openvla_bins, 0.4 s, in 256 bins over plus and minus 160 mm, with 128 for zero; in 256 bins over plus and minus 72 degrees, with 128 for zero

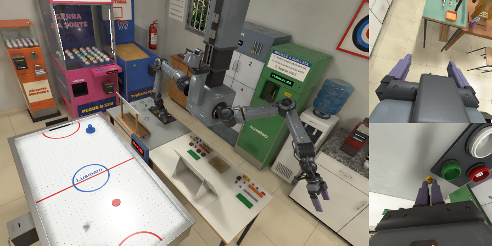R -191 -33 2109, 24 78 57, 5 -60 80, 11. L 698 405 1068, 38 92 4, -73 33 -60, 94. Base. Camera 1322, 13 -79 -60

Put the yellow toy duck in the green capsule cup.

131 103 144 121 170 160 21 128 128 128 128 128 128 255 128 128 128
